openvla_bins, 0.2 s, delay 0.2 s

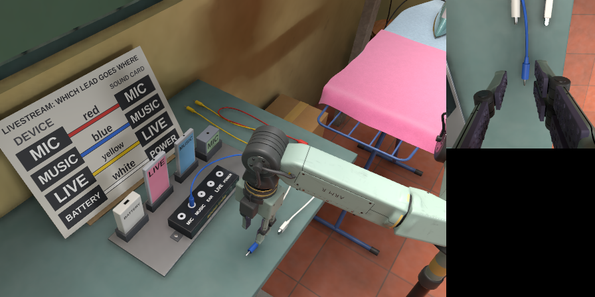R 70 172 872, -1 68 73, 79 45 -41, 32. Base. Camera 810, 1 -71 -71

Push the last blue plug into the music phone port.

127 128 129 128 128 128 68 128 128 128
